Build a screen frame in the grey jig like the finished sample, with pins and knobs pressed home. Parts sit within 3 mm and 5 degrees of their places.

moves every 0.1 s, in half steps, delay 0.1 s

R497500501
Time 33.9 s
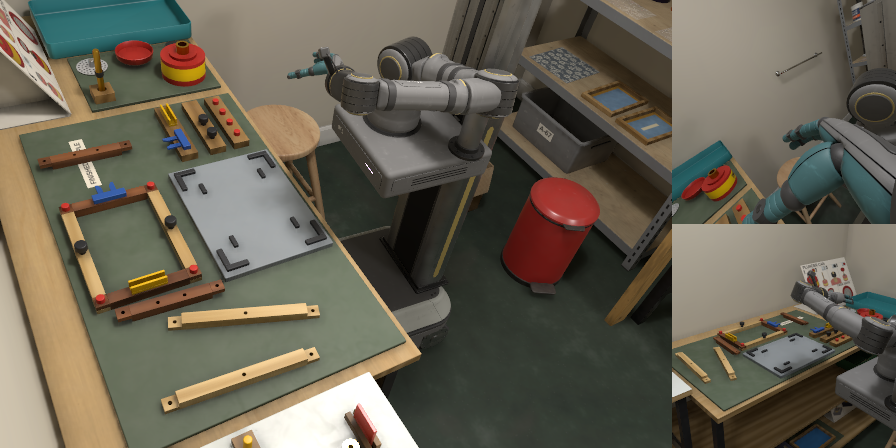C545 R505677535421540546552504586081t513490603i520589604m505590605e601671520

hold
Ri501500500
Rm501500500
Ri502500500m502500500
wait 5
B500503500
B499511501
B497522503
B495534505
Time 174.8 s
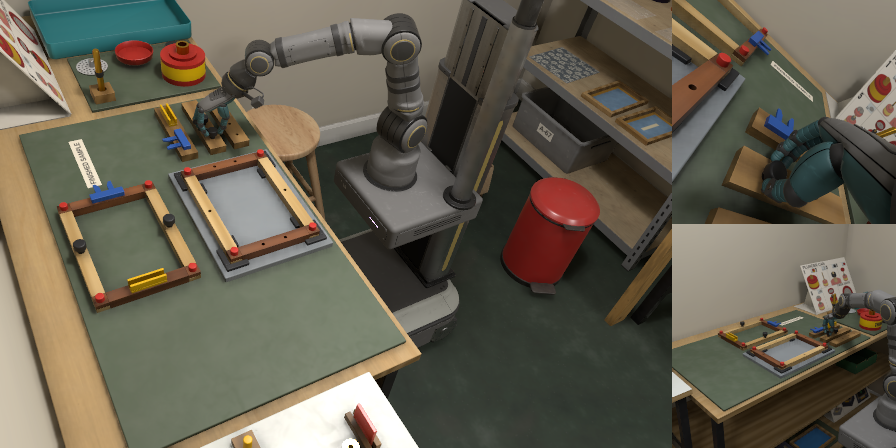C545 R454735549500600500402500481018t513523604i520553605m505554606e556672565

Rt502525491i498489496m499487494
hold
R500498500
R500484500
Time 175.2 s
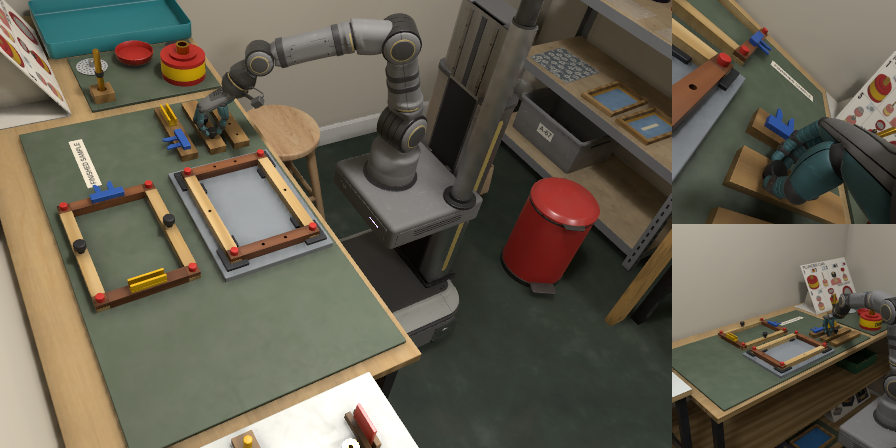C545 R454735549500600500402500481015t513525604i520553605m504554605e556672565

R499468497
R501450486498496499500
R502442467498492499500
R507446428498486499500
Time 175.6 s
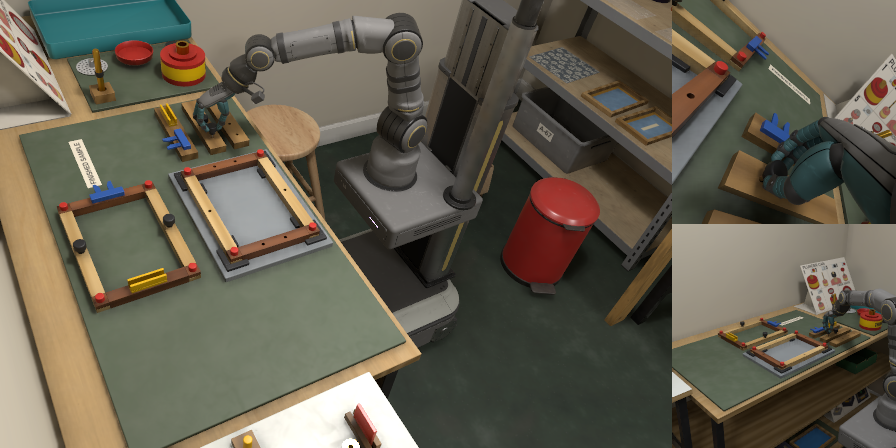C545 R455729547500600500402500479015t513525604i520553605m504554605e557672566

R512458393500480500500
R514472364500472500500
R518482350500466500500
R518488344500462500500
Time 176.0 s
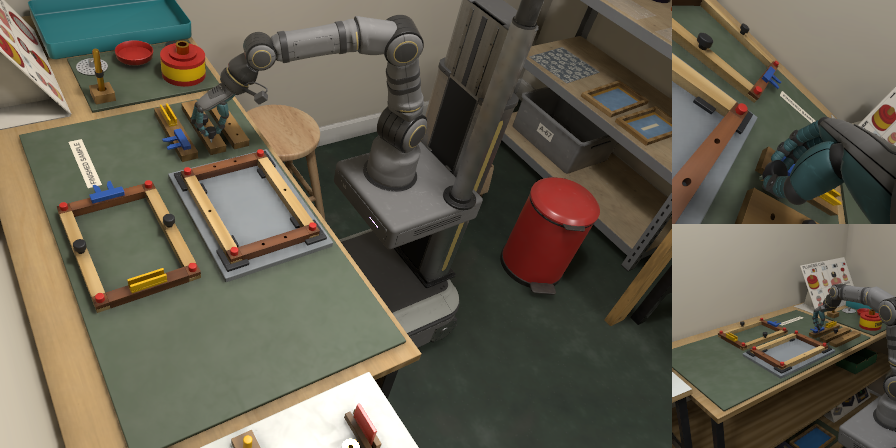C545 R456724530500600500405500468015t513525604i520553605m504554605e555672563

R518490344500460500500
R518492344500462500500t501522492
R518492344500462500500
R517496346497466501500e470534435
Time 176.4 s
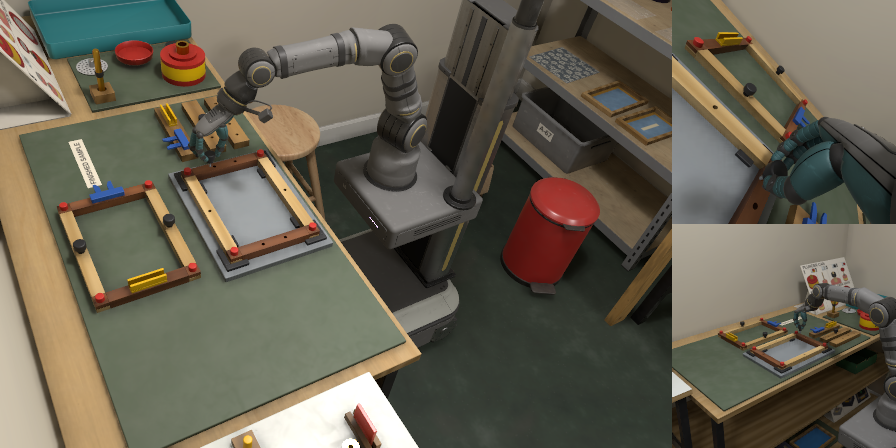C545 R459722506500600501414500449015t513525604i520552605m504554605e551675555

R516502354497472501500t501524491i499489496m500487494e470538435
R514516381497480501500
R511528412500486500500t502527488i498487495m500485493
R507526449500492500500t501523491i498489496m501486494
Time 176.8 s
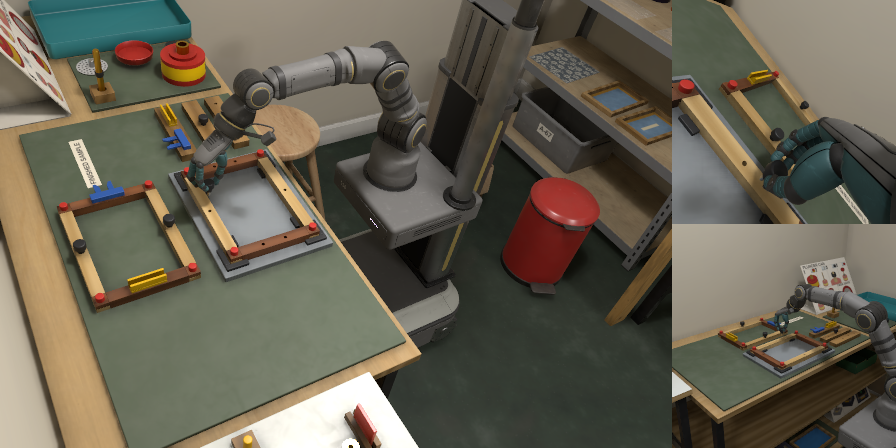C545 R461724486500600500421500439014t513526604i520552605m504554605e547681546

Rt501522492i498490497m501487495
hold
hold
hold
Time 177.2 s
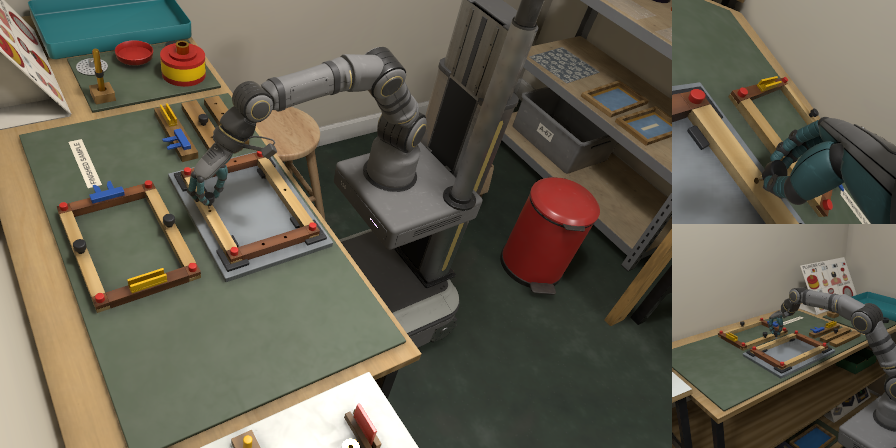C545 R462726483499600500422500437015t513525604i521552605m505554606e546682545

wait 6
R499502504
R499506504
R500510504
R501514503
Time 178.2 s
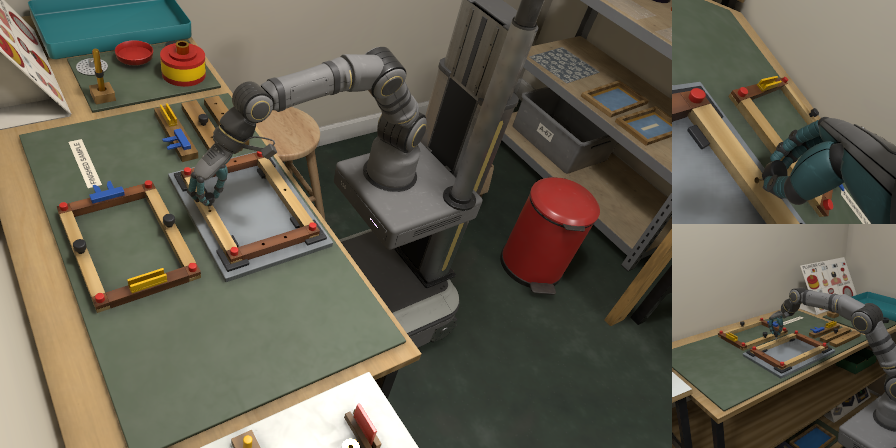C545 R462727483499600500422500437015t513525604i521552605m505554606e546682545

R500514500
R500516500
R500516500
R499516502
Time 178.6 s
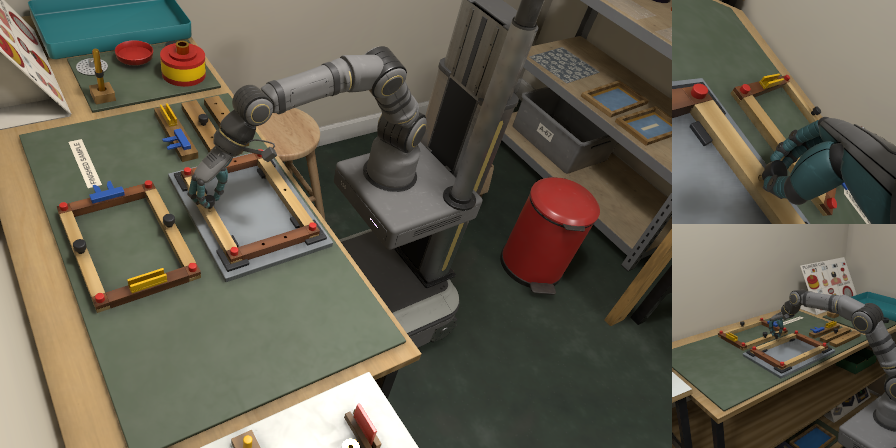C545 R462729483499600500422500437015t513525604i521552605m505554606e546682545

R499514502
hold
hold
Rt503522491m499486493
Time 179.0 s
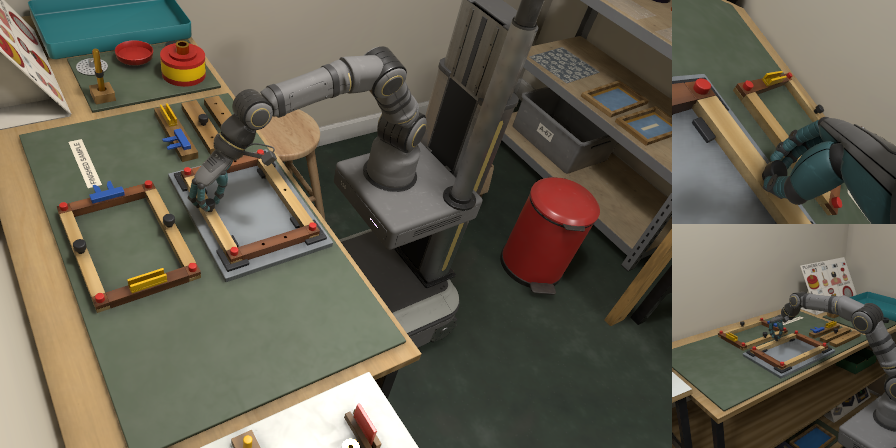C545 R462731483499600500422500437015t513525604i521552605m505554606e546681545

hold
hold
R500502500
R500508500
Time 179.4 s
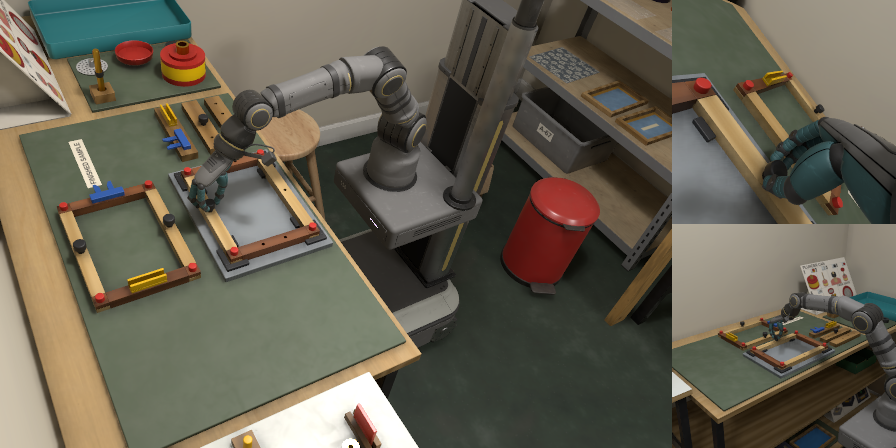C545 R462731483499600500422500437015t514525604i521552605m505553605e546681545

R500514500
R499520502t502524491i497489496
R497526501t502527489i497488495m500485493
R497528501t503530487i497486494m500484492
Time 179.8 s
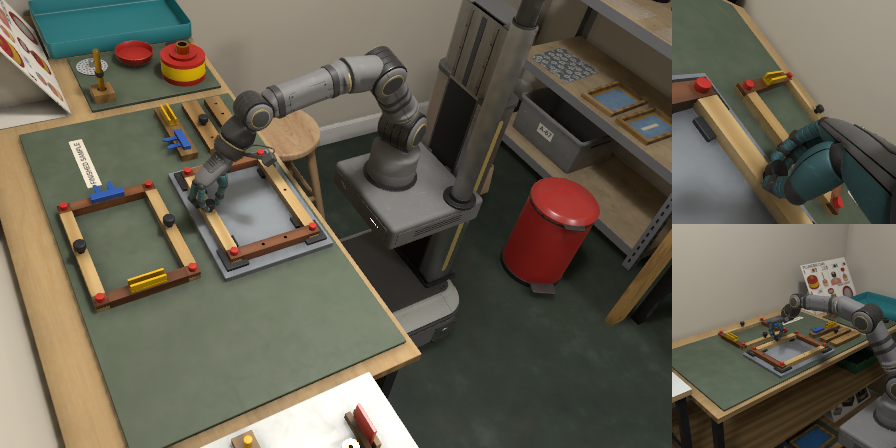C545 R462731483499600499422499437015t514525604i520552605m505553605e546681545

R497530501t503531486i498485494m500483492
Rt503532485i498486495m499484493
hold
hold
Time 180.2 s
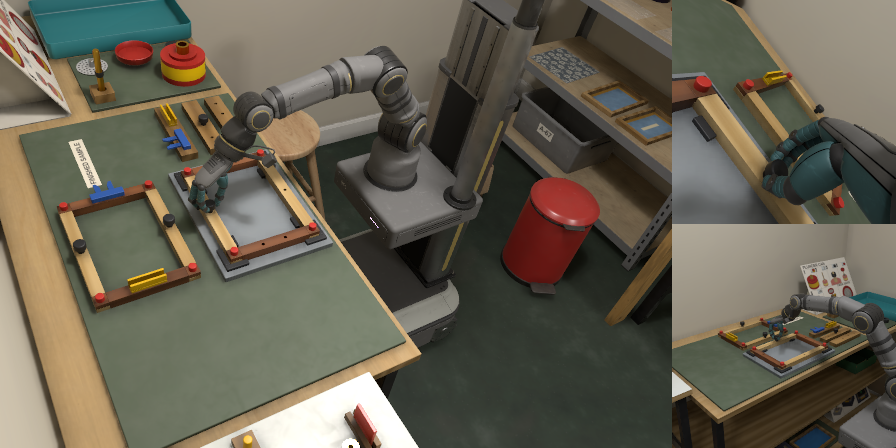C545 R462732483498600499422498437014t514525604i521551605m505553605e546681545

hold
hold
R497512501t501517495i499493498m501492497
R497500501t500499500i500499500m500499500
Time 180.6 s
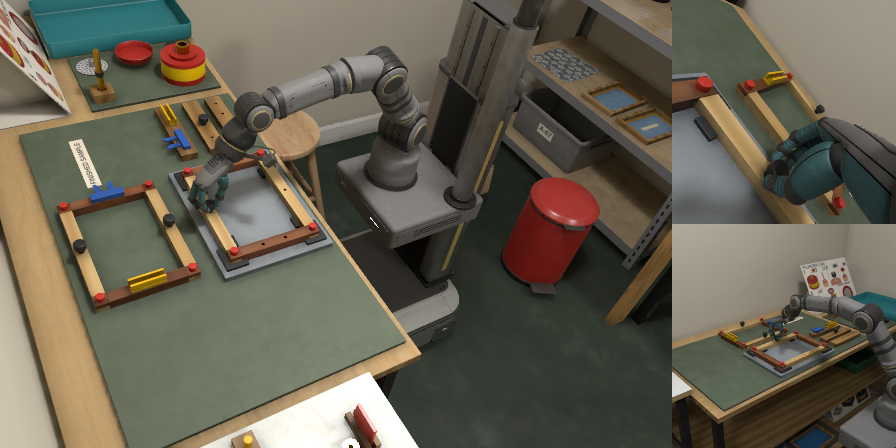C545 R462732483498600499422498437014t514526604i520551605m503553605e546681545

R497496501i500501500m500501500
R497494501t500499500i500502500m500501500
Rt500499500i500502500m500502500
Rt500498500i500503500m500503500
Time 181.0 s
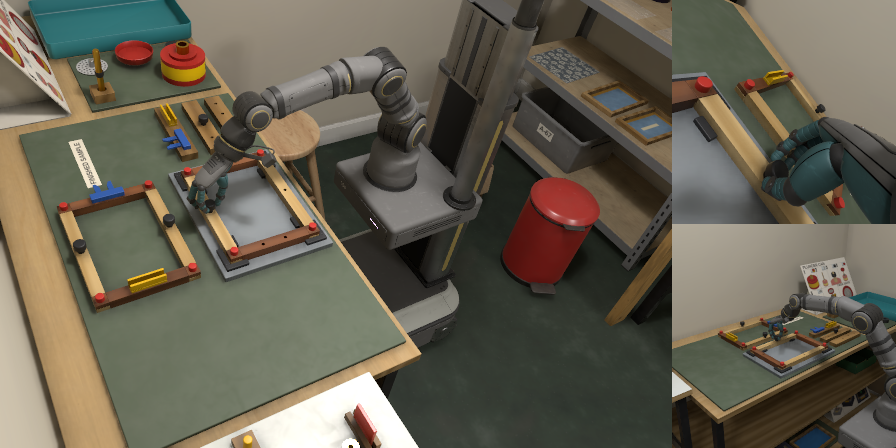C545 R462732483500600500422500437019t514523604i521554605m503555605e546682545

R499496502t499491500i500509500m500509500
Rt499489500i499511500m501510500
Rt499492500m502508500
hold
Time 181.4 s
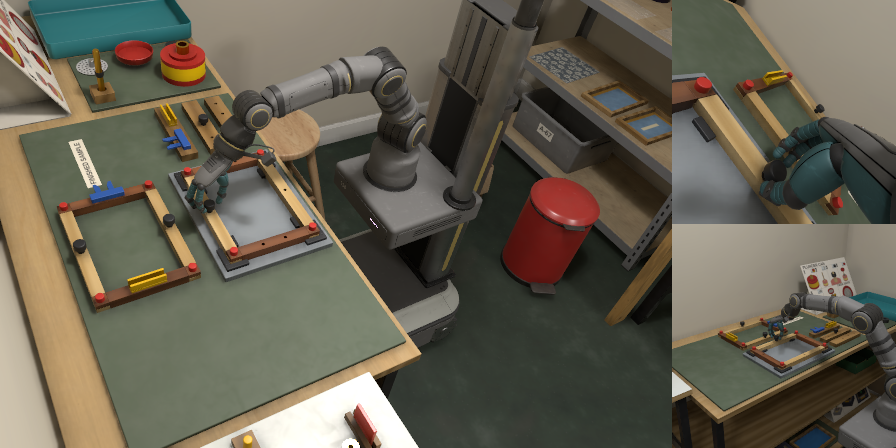C545 R462731483499600500422500437036t513515604i520563605m504564605e546682545

hold
hold
R499478504
R498458512500502500500
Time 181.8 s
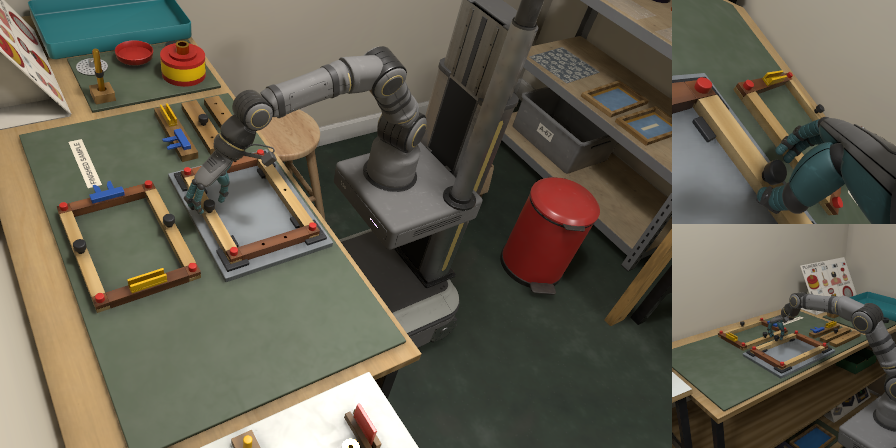C545 R462731483500600500422500437040t513513604i520566605m505566605e546681545

R492448544500508500500
R483454581500514500500
R477470613500520500500
R474486634500524500500
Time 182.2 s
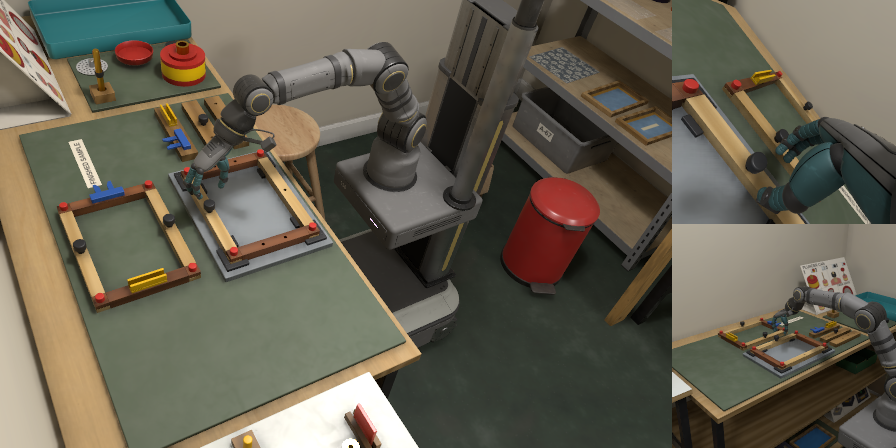C545 R460724492499600500419499441040t513513604i520566605m505566605e548679549

R473496642500530500500
R474500644500534500500
R473500646500538500500
R473500646501538498500
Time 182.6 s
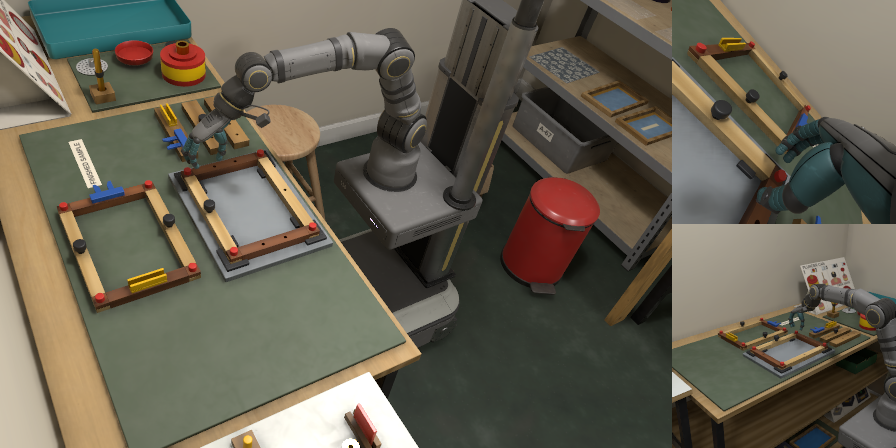C545 R456723514499600500410499456040t513513604i520566605m505566605e552675557

R471500645501538498500
R471500645501538498500
R474502644500536500500
R474502644500534500500
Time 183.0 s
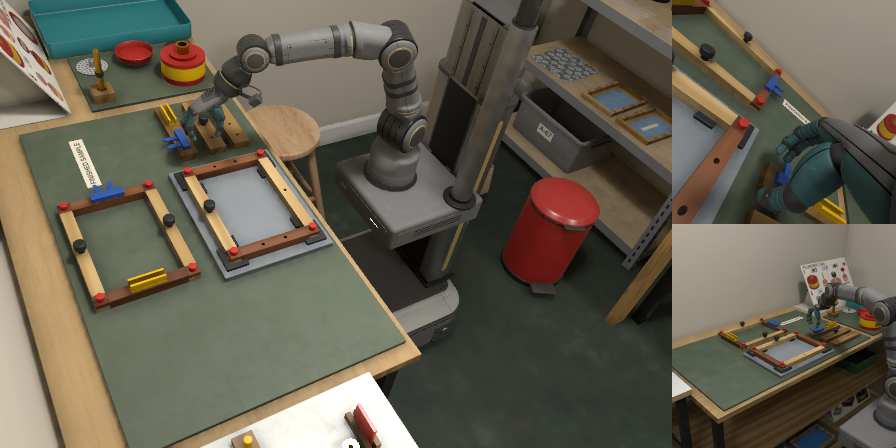C545 R452723536500600500403500474040t513513604i520566605m505566605e553673562

R475508641500528500500
R475514632500524500500
R480524606500518500500
R486532576500514500500
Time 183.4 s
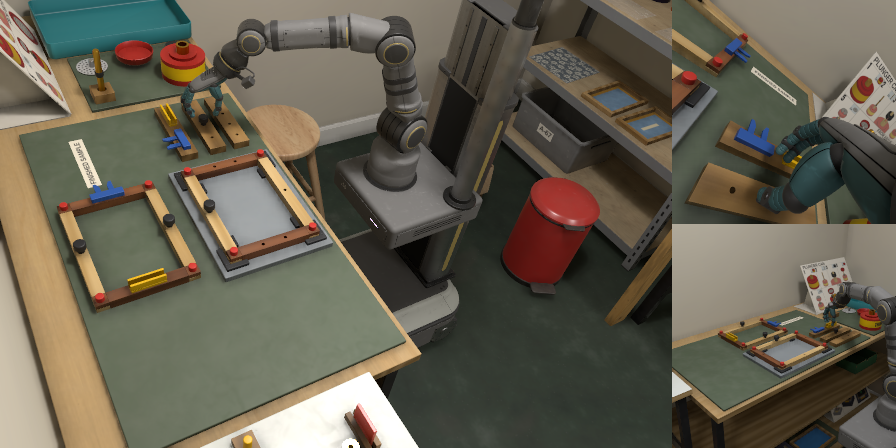C545 R448725556500600499401500488040t513513604i520566605m505566605e552673565

R492528544
hold
hold
hold
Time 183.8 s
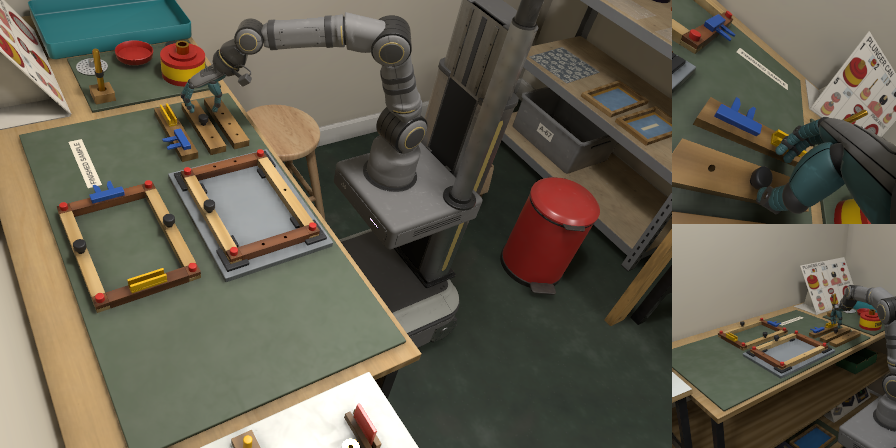C545 R448728561500600499400500491040t513513604i520566605m505566605e551674565

hold
hold
hold
hold
R499500497
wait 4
R500512500t500505500i500495500m500495500
R500524500
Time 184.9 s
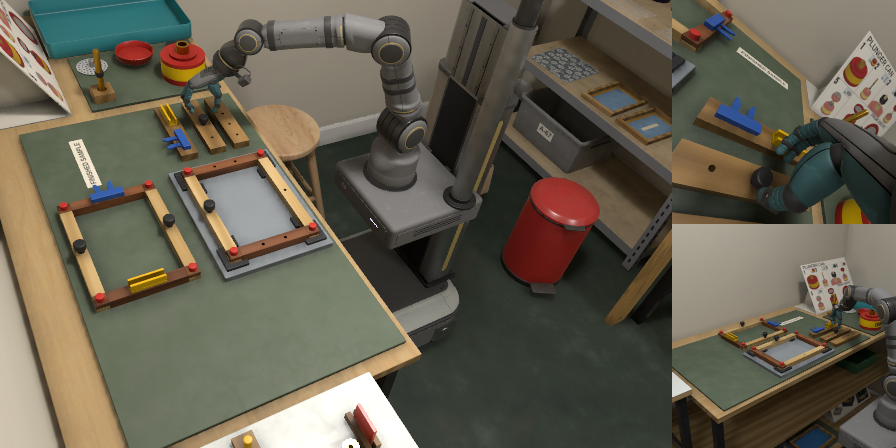C545 R447729561500600499400500491039t513513604i520565605m505565605e551674565

R500534500t500505500m500495500
R500534500t500504500i500496500m500495500
R500528500t500504500i500496500m500495500
R500520500t500504500i500496500m500495500
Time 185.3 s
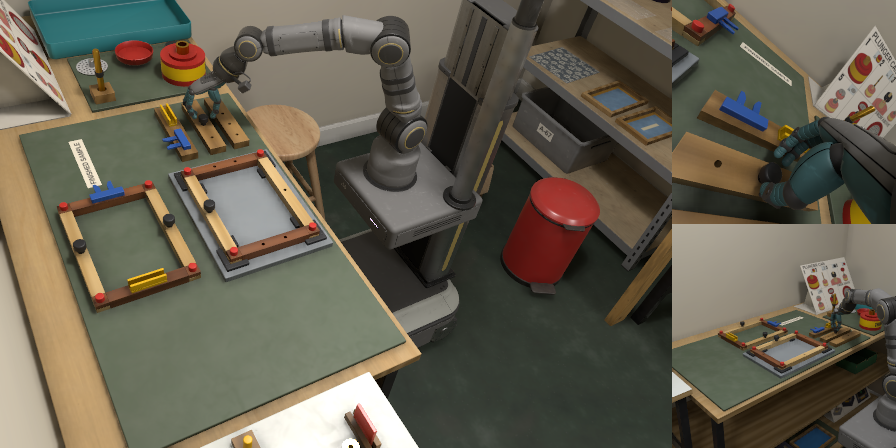C545 R448734561500600499400500491027t513519604i520559605m505559605e551674565

Rt500504500i500496500m500495500
Rt500504500i500496500m500495500
Rt500504500i500496500m500495500
Rt500499500i500496500m501500500
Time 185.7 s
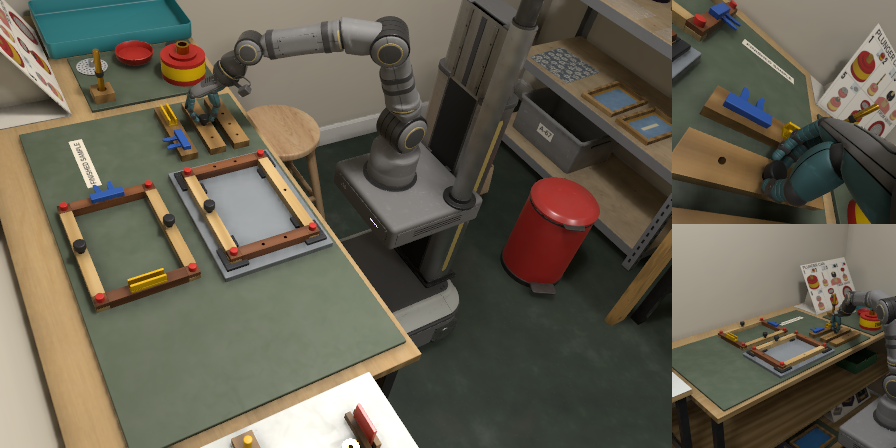C545 R448735561500600499400500491019t513522605i520554605m505554606e550674564

Ri500496500m500501500
R498500499501500498500t500506499i500498500m500496499
Rt501518495i499493498m499490497
Rt502525492i498490496m499487495
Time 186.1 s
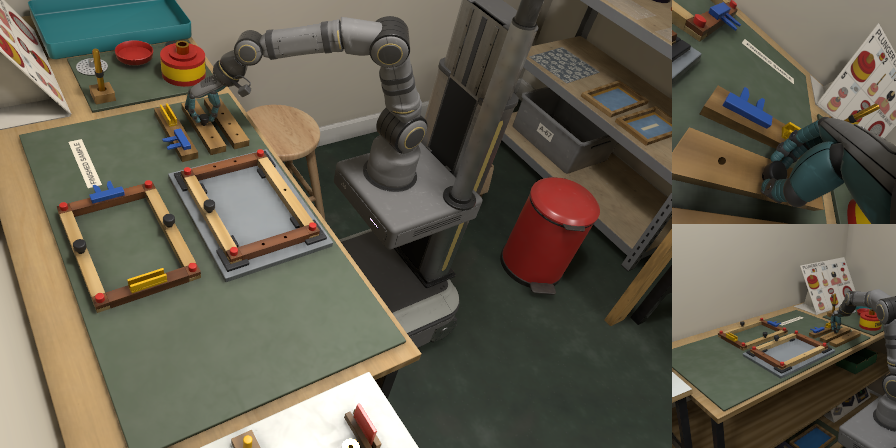C545 R448735561500600500400500491017t513523604i520552605m505553606e550674564

hold
Rt502523492i498489496m500487494
R499498502
R499486502
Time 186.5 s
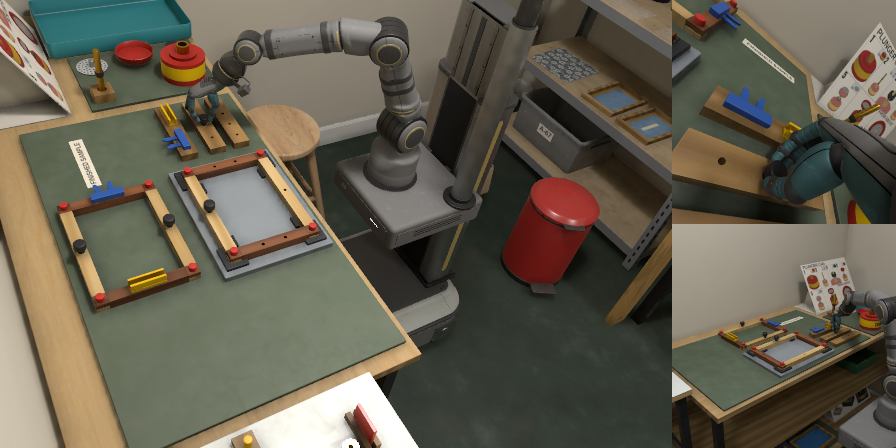C545 R447735561500600500400500491015t513524604i519552605m505553606e550674564

R500470500
R507452494500494500500
R515440484500488500500
R537438461500476500500
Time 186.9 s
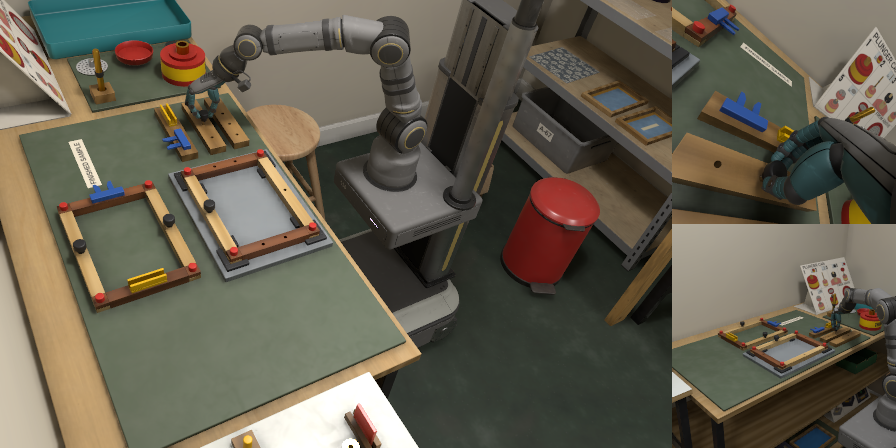C545 R448730560500600500401500489016t513524605i519552605m505553606e552673565

R560444435500468500500
R578460416500458500500
R584476410500454500500
R583488412500450500500
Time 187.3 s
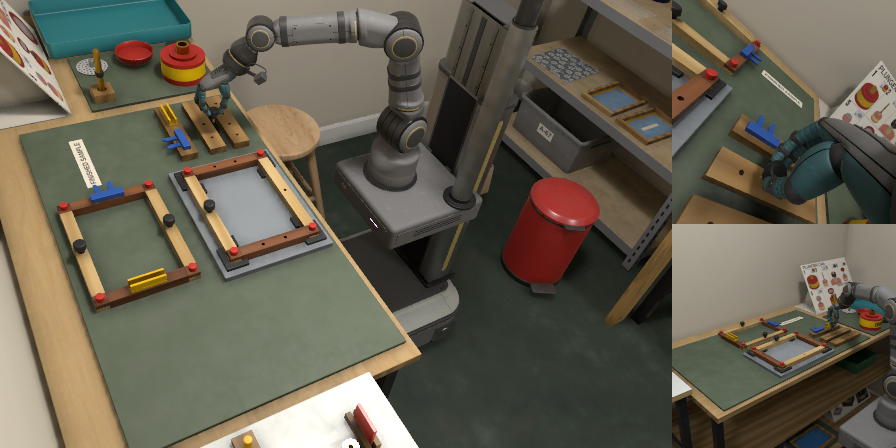C545 R458723550500600500404500471016t513524605i519552605m505553606e560671569

R578494416500450500500t502526489i499488495m499486493
R574496421500448500500t502529487i498486494m499484492
R570498424501448498500t502528488i498487495m499485493
R569498428499448497500t501522491i498490496m500487494
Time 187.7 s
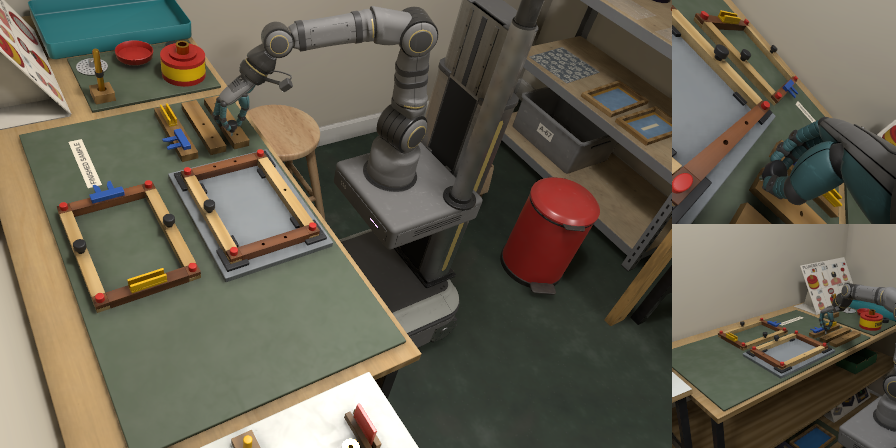C545 R470722537500600500416500446015t513525604i520552605m505553606e566670573

R569498428499448497500
R569498426498450499500
R573498423500448500500i498490497
R578498415500450500500
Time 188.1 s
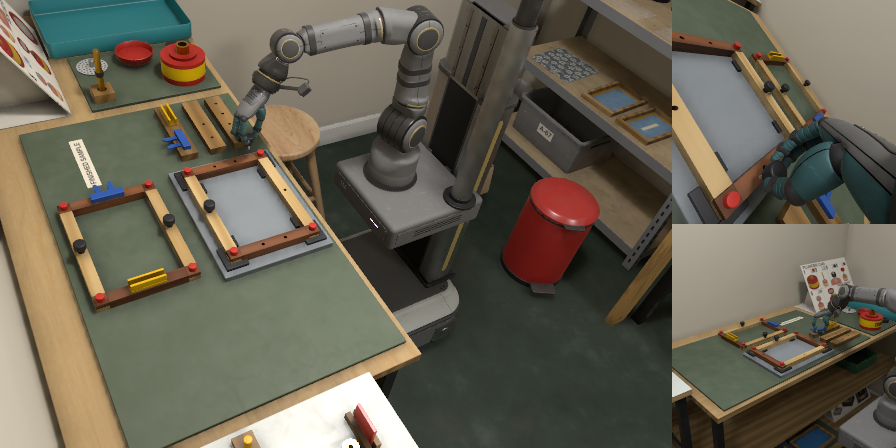C545 R480722526500600500433500426015t513524604i520551605m506553606e569670575

R584498410501450498500
R588504406499452497500
R588510406499456497500
R574522421498466499500
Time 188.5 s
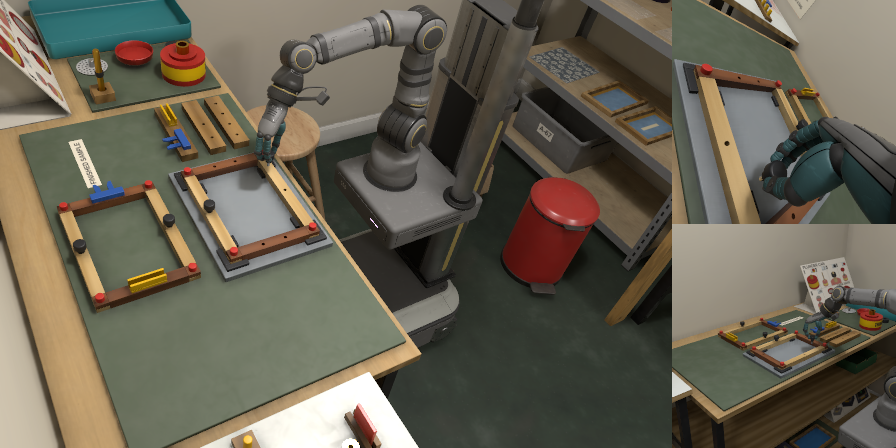C545 R493722512500600500454501411015t513524604i520551605m506553606e570670576

R554530444500476500500
R531526469
R515516484
hold
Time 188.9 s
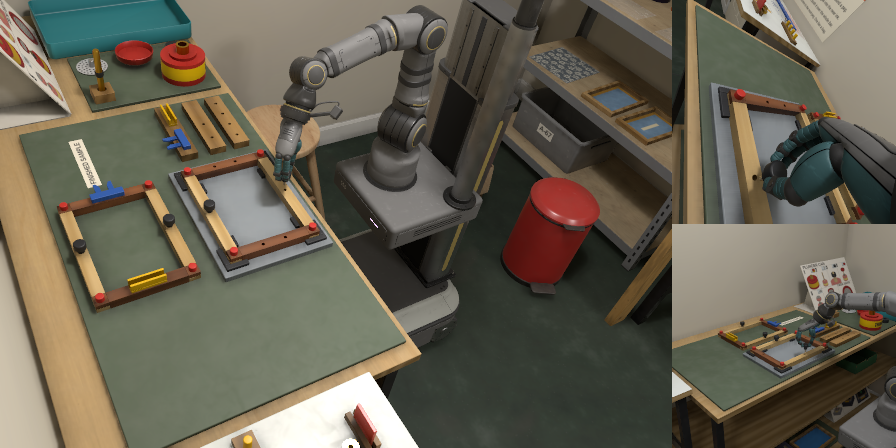C545 R500726505500600501463501407015t513524604i520551605m506553606e570670576

hold
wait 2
R497502501
R497508501498500499500t503523492
R497512501
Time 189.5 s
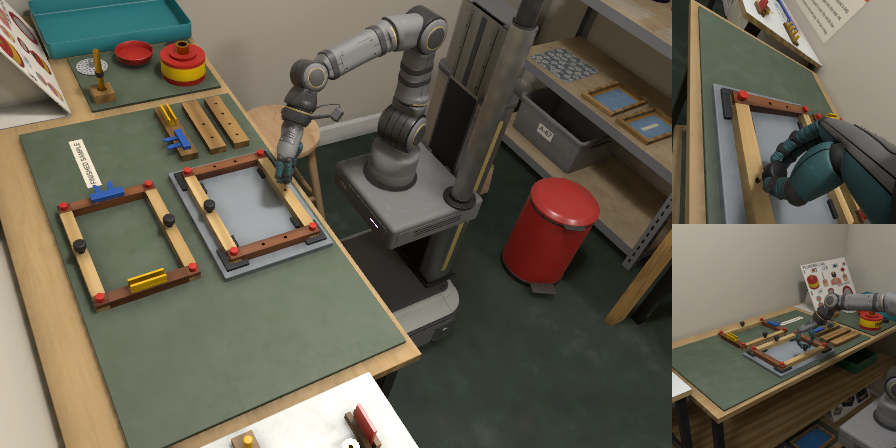C545 R500726505500600500463500407015t513524604i520551605m506553606e570670576

R497514501
R497516501
R497516501
R497516501
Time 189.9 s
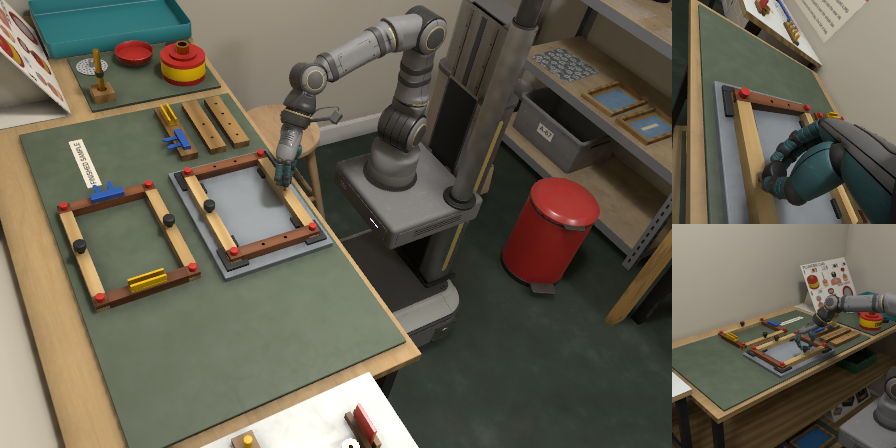C545 R500729505501600500463500407016t513524604i520551605m506553605e570670575

R500516500
R500516500
hold
hold
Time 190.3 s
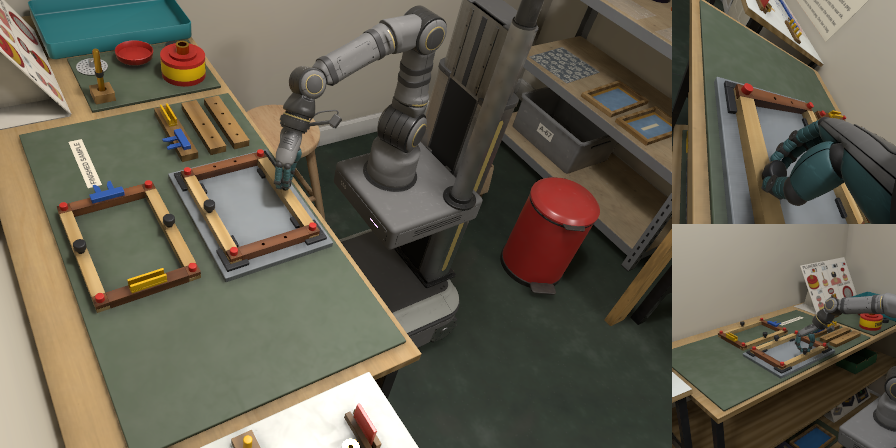C545 R500731505500600500463500407015t513524604i520551605m506553605e569670575

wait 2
R497508501t502525490m498486493
R497516501t503528488i498488495m498484492
R497522501t503531486i498487494m498483491
R498526499t503532485i498486494
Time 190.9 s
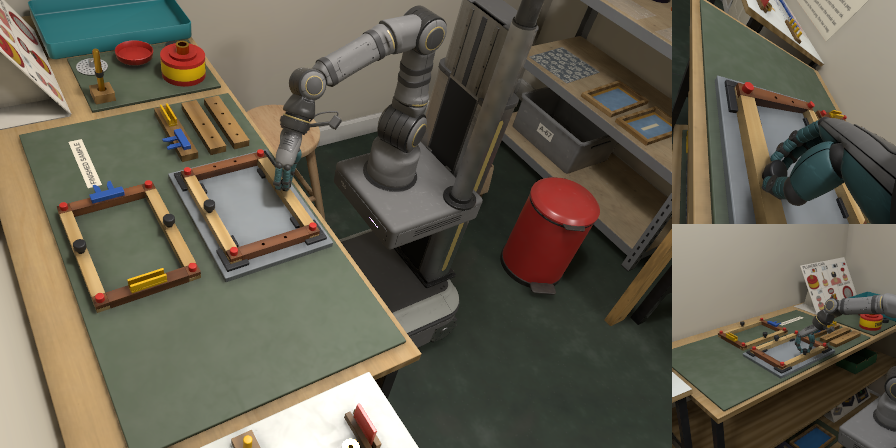C545 R500731505500600499463500407015t513524604i520551605m505552605e569670575

R498528499
R498530499i497486495m501484493
hold
hold
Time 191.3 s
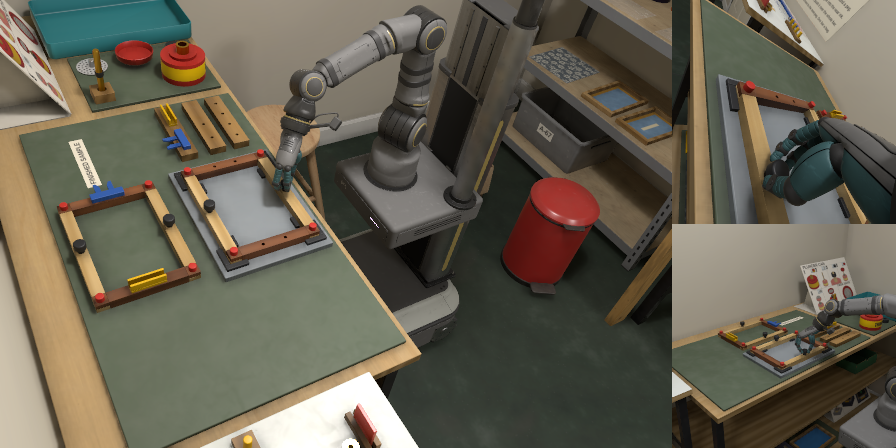C545 R500732505500600499463499407014t514525604i521551604m505552605e569670575

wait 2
R500512500t501517495i498493498m499492497
R500498500t500501500i500500501m500499500
R500494500t500499500i500501500m500501500
R500492500501498498500t500499500i500501500m500501500
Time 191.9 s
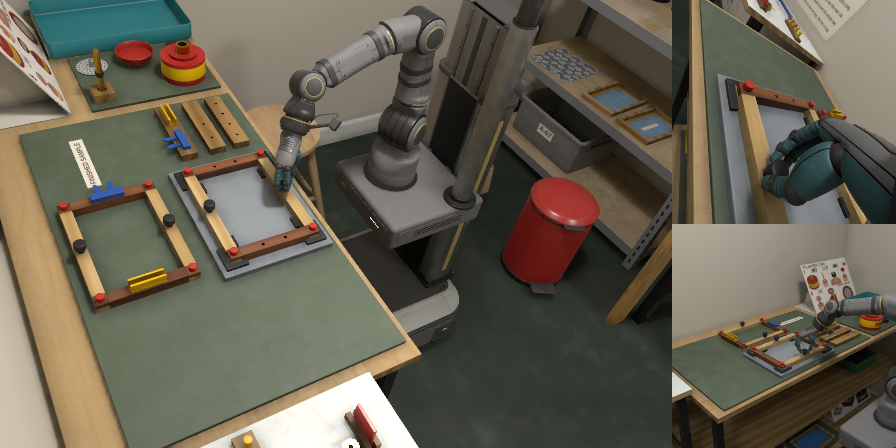C545 R500732505500600499463500407017t515523604i521552605m506553605e569670575

Rt500499500i500502499m500502500
Rt500498500i500503500m500502500
Rt499492500i500510500m500509500
Rt499490500i499512501m500512500
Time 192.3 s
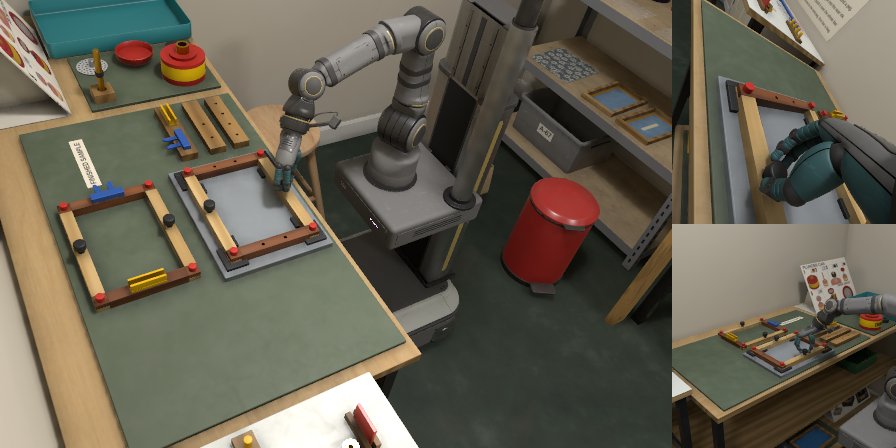C545 R500731505501600500464500407021t515521604i521555605m506556605e569670575

Rt498493500m500509500
Ri499505500
hold
hold
